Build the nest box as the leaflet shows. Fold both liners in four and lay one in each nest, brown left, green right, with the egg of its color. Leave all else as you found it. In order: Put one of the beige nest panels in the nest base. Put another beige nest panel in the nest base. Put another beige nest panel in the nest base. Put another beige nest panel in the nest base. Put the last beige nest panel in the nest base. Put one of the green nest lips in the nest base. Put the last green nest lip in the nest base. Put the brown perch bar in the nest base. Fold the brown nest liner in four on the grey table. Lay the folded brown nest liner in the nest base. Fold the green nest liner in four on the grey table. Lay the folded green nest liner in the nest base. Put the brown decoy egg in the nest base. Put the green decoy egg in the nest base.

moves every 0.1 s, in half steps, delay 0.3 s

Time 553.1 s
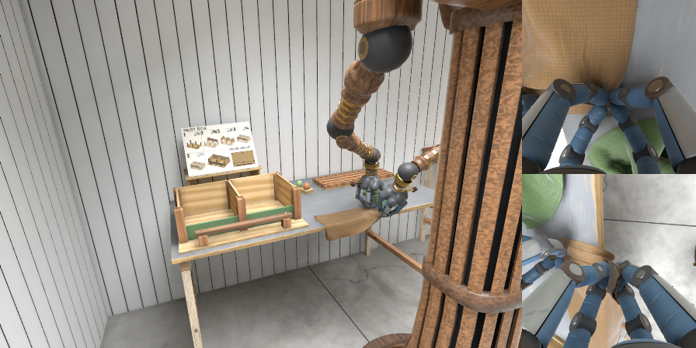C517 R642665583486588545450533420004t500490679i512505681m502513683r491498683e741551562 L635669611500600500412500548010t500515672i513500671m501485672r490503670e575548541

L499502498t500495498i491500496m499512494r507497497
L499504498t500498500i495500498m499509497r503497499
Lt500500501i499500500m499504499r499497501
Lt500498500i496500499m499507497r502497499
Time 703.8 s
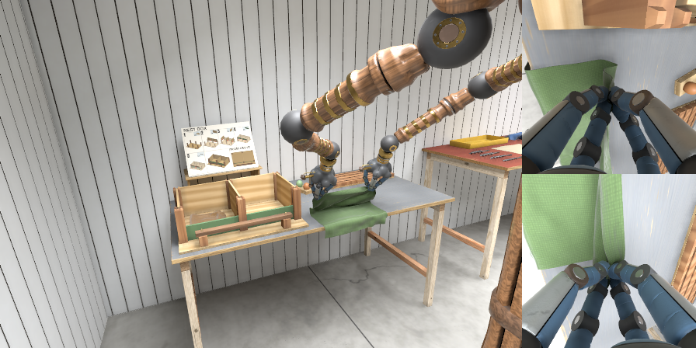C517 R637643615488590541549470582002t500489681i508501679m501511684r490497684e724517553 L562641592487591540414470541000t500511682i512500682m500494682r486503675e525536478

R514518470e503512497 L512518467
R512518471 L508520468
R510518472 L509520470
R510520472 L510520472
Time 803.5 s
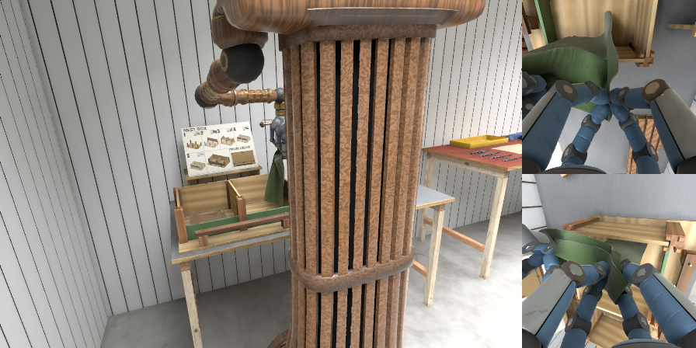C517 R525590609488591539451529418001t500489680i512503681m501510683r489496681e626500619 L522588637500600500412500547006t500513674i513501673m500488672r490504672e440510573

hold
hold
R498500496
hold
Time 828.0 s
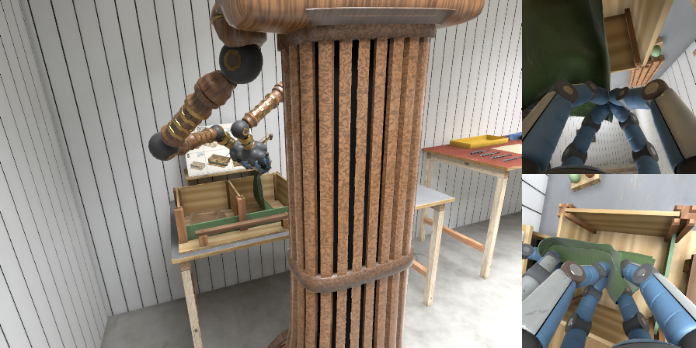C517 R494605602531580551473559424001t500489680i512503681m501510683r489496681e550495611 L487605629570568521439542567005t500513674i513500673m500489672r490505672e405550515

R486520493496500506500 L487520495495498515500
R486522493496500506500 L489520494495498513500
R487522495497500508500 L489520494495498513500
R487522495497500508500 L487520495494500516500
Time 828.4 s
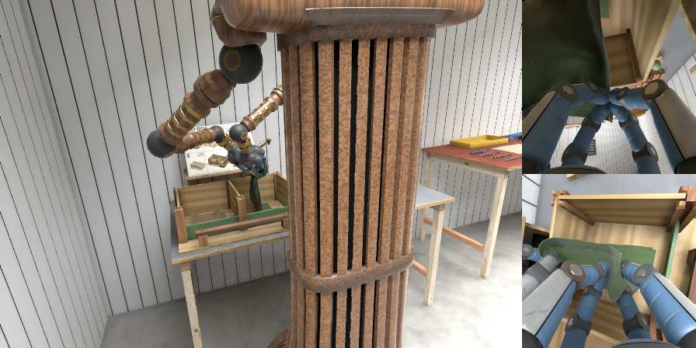C517 R490610600528583549470556423001t500489680i512503681m501510683r489496681e549499610 L482611628562576519434538565005t500513674i513500673m500489672r490505672e403547516

R487520495497500508500 L487520495494500516500
R489520494496500506500 L487522495495498513500
R489520494496500506500 L487522495495498513500
R489520494496502506500 L490518496497498512500
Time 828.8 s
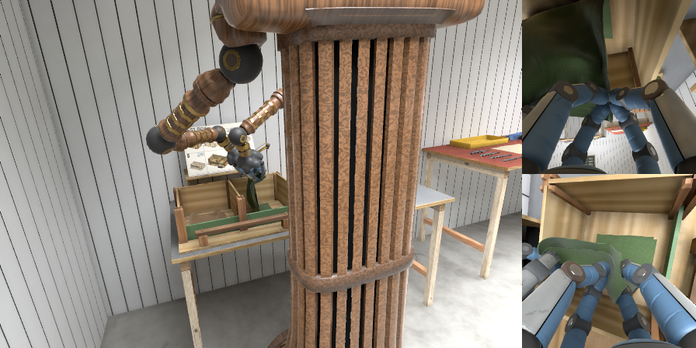C517 R487615600525585547468553422001t500489680i512503681m501510683r489496681e549502609 L479615627555582516431534564005t500513674i513500673m500489672r489505672e403545518

R490516496498502505500 L492514497497498512500e500484520
R494512496498500505500 L494512496498500510500
R497508497 L497508497499500507500
R499504498499500503500 L498504496
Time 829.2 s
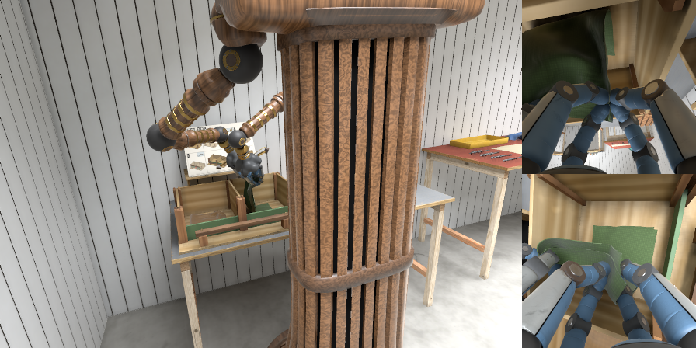C517 R484620599522587544465549421001t500489680i512503681m501510683r489496681e549506608 L476620626547587514427530561005t500513674i513500673m499489673r489505672e403543520

L501500497499500503500
hold
L502498499
hold
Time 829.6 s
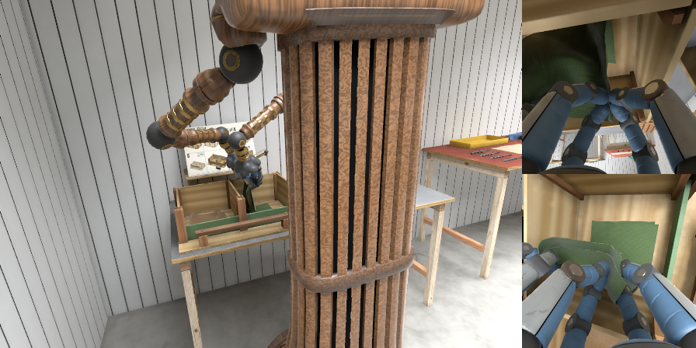C517 R482622598520588543464548420001t500489680i512503681m501510683r489496681e549508608 L475622626544589513426527561005t500513674i513500673m499489673r489505672e402541522

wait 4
R501500497 L501500497
R501502497 L501502497499498503500
R499504498499500503500 L499506498498498505500
R498506496e499504498 L499508498497498508500
R498508496497500503500e497500499 L498508496497498508500
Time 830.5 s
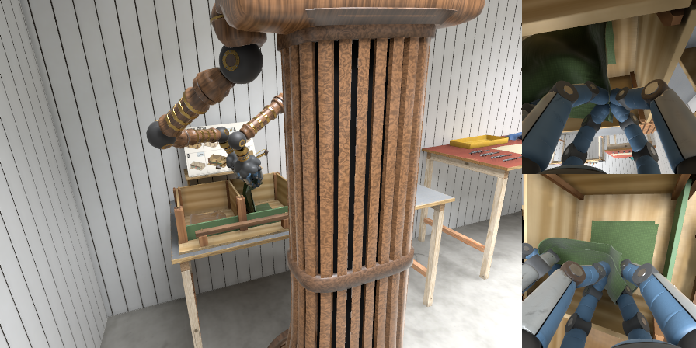C517 R482622598520588543464548420001t500489680i512503681m501510683r489496681e549508608 L475622626543589513426527561005t500513674i513500673m499489673r489505672e402541522

R498508496497500503500e500502500 L498506496497498508500
R497506497e501512497 L497506497497498508500
R497508497499500503500e504512498 L497506497499500507500
R498508496498500505500e502508499 L497508497499500507500
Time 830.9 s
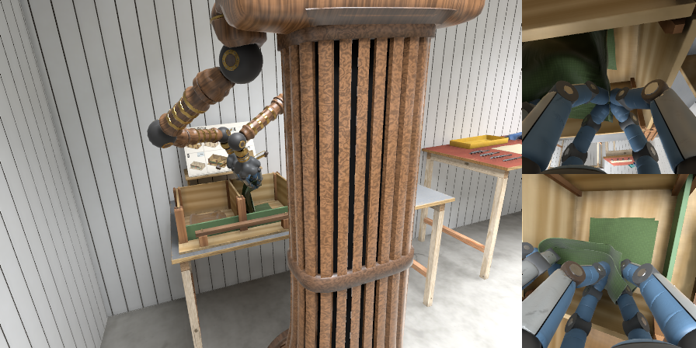C517 R481624598519589542463546419001t500489680i512503681m501510683r489496681e549508608 L474624625539591512424525559005t500513674i513500673m499489673r489505672e403540524

R499508498 L498508496497498508500
R499506498497500503500 L499506498497498508500
R498508496 L499508498497498508500
R498508496499502503500 L498508496497498508500
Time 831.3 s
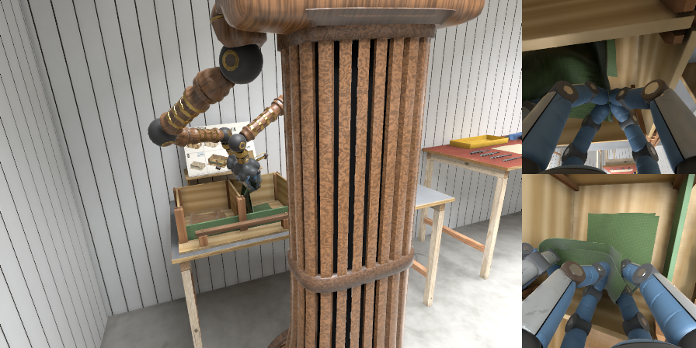C517 R480626598517590541462544419001t500489680i512503681m501510683r489496681e549510608 L472626625534593510422522558005t500513674i513500673m499489673r489504672e403539526

R498508496499502503500 L498508496497498508500
R497506497497500503500 L497506499499498507500
R498508496497500503500 L499508498499498509500
R501508497497500503500 L501508497498498510500
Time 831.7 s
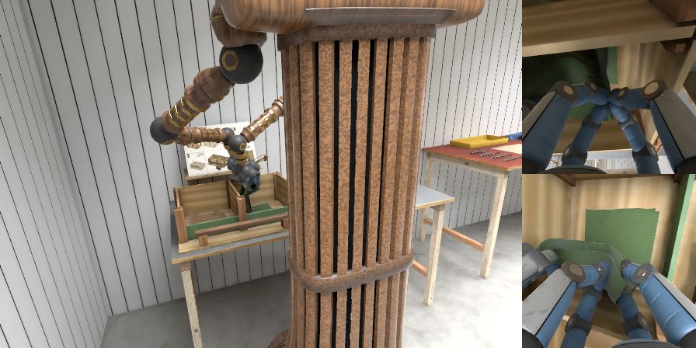C517 R479628597515590540461543419001t500489680i512503681m501510683r489496681e550511608 L471629624529595508420519557005t500513674i513500673m499489673r489504672e404537528

R501508497 L503508497497500508500
R501508497499500503500 L502510499497500508500
R501510497499500503500 L502510499497498508500
R504510498499500503500 L502508499499498507500
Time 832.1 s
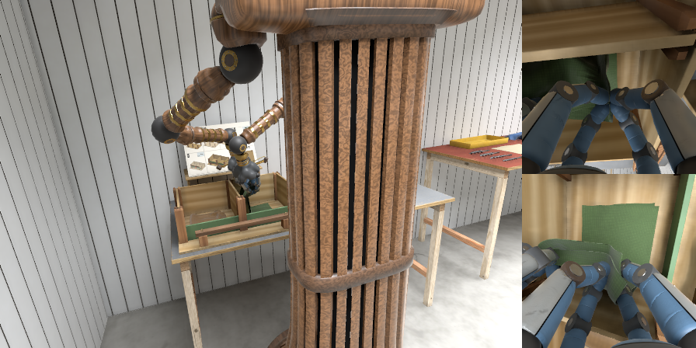C517 R478630597514591538460540418001t500489680i512503681m501510683r489496681e551513608 L470631624523597507418515555005t500513674i513500673m499489673r489504672e405537531

R504510500 L504508500499498507500
R504508498496502502500 L506510500499498507500
R506508498 L506508500499498507500e513494521
R506508500 L504508500499498507500
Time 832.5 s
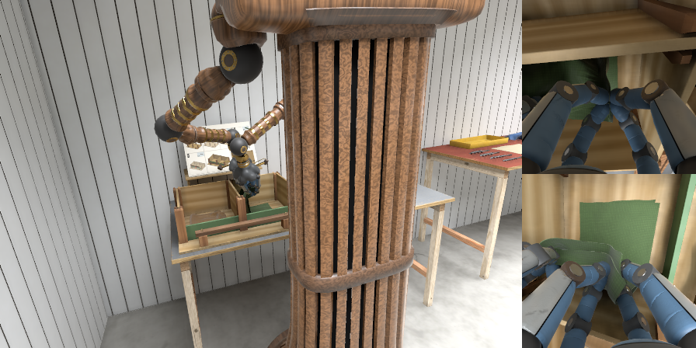C517 R478632597512592537459539418001t500489680i512503681m501510683r489496681e551514607 L470633624518598505417512554005t500513674i513500673m499489673r489504672e407536533

R506508500499500503500 L504508500499500507500
R506508500 L506510500499500507500
R506508500498500501500 L506508500498498505500
R506508500 L506508500498498505500
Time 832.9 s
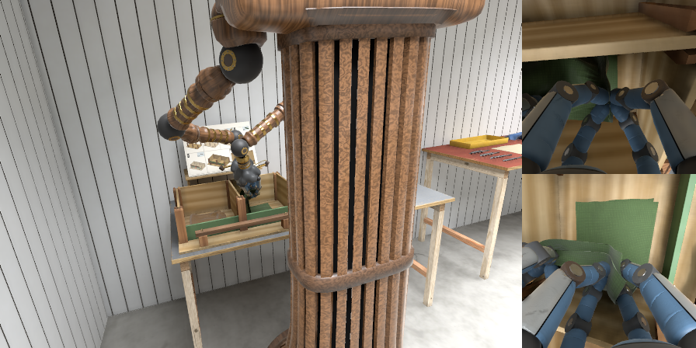C517 R478635597512593536458537417001t500489680i512503681m501510683r489496681e553516608 L471636624512599504416508553005t500513674i513500673m499489673r489504672e409535537

R506508498498500501500 L507508501498498505500
R506508498 L509508501500500504500
R508508499 L507508501500500504500
R509508501 L507508501500498504500
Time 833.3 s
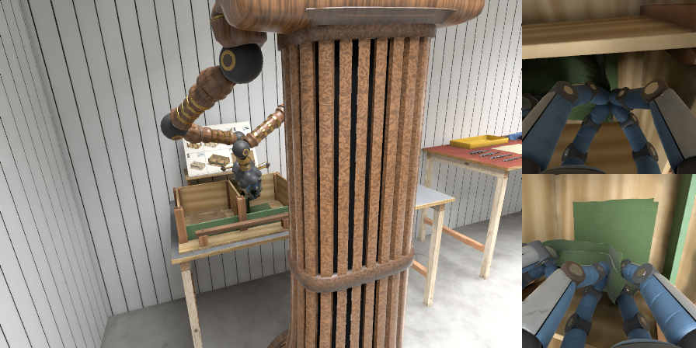C517 R479637597511593535458536417001t500489680i512503681m501510683r489496681e554517608 L471638624509600502415506552005t500513674i513500673m499489673r489504672e411536539

R509508501497500499500 L509506501500498504500
R509508501 L509506501
R509506501 L509508501499500503500
R508506499e497500499 L509508501
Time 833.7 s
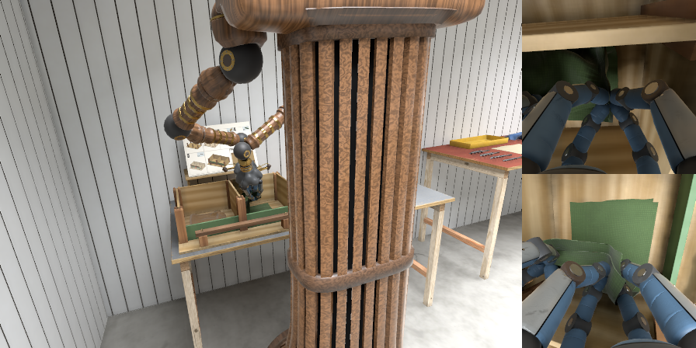C517 R480639598511593534458536417001t500489680i512503681m501510683r489496681e554519608 L472640625506600502414504552005t500513674i513500673m499488673r489504672e413536541

R508506499 L509506501501500502500
R509506501499502498500 L509506501501500502500
R511506500 L511508500
R509506501 L512508502501498502500
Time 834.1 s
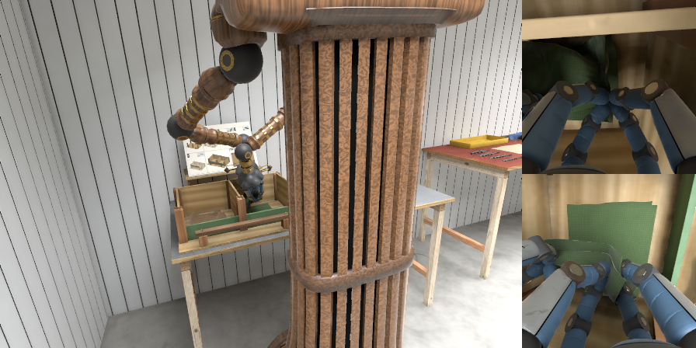C517 R481641598511594533458535416001t500489680i512503681m501510683r489496681e555519608 L474642625504600501414503551005t500513674i513500673m499488673r489504672e416537543

R509506501497500499500 L510506502
R511506500 L509506501499500503500
R511506500 L509506501
R510506498 L509506501
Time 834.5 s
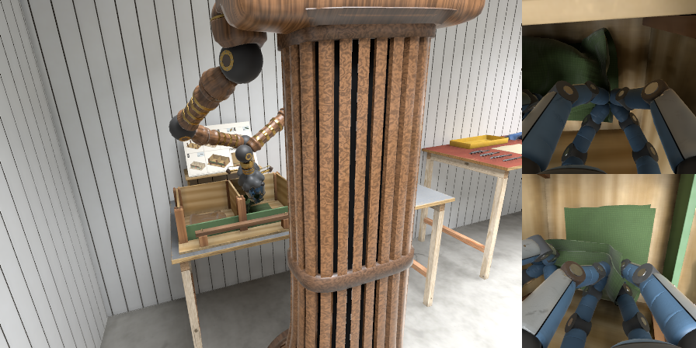C517 R483643598513594533458535416001t500489680i512503681m501510683r489496681e555520607 L476644626503600501414502551005t500513674i513500673m499488673r489504672e417538544

R508506499499500498500 L509506501
R508506499 L509506501501500502500
R511506500499500498500 L510506502
R511506500 L510506502501498502500
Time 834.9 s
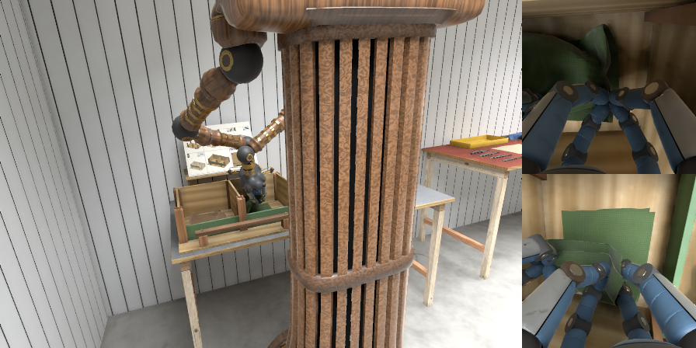C517 R485645599513594532458534416001t500489680i512503681m501510683r489496681e557521608 L477646626502600500414502551005t500513674i513500673m499488673r489504672e420539546

R511506500 L510506502
R511506500499502498500 L509506501501500502500
R509506501 L509506501
R509506501499500498500 L509508501
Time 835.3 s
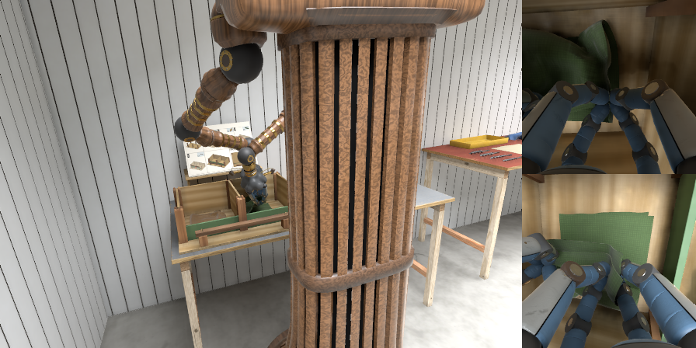C517 R486646599514594532459535416001t500489680i512503681m501510683r489496681e557522607 L479648627502600500414501551005t500513674i513500673m499488673r489504672e421540547

R509506501 L509508501
R509506501 L510506502501500502500
R509504501499502498500 L510506502
R511504500 L511506500501498502500
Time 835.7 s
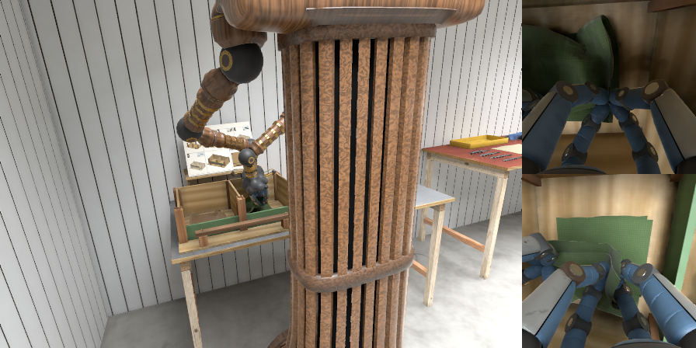C517 R488648600516594531459535416001t500489680i512503681m501510683r489496681e558523607 L480650627501600500414501551005t500513674i513500673m499488673r489504672e423541548

R510506498 L509506501
R508506499499500498500 L510506502e514498513
R509506501 L510506502
R511506500 L509506501
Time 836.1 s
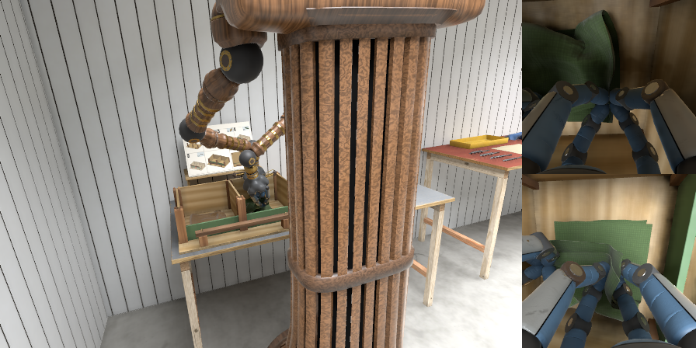C517 R489650600517594531459535416001t500489680i512503681m501510683r489496681e558524607 L482652627500600500413500550005t500513674i513500673m499488673r489504672e425542549

R511506500499500498500 L509508501
R510506498 L509506501
R510506498499502498500 L509506501
R509506501499502498500 L509506501
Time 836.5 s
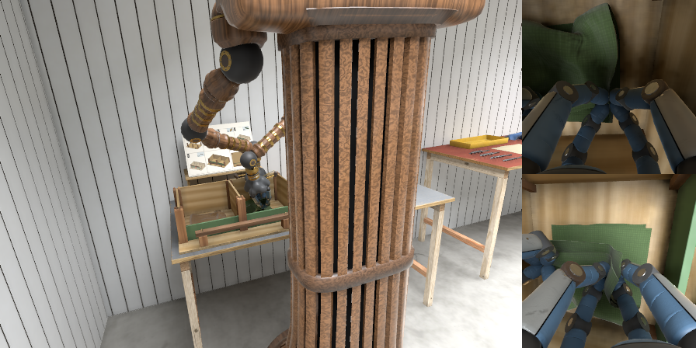C517 R491652600518594531459535416001t500489680i512503681m501510683r489496681e559525607 L484654628500600500413500550005t500513674i513500673m499488673r489504672e428542550

R509506501 L509506501501498502500
R511506500499500498500e497500499 L509506501
R511506500498500496500 L509506501
R509504501 L507506501500500500500
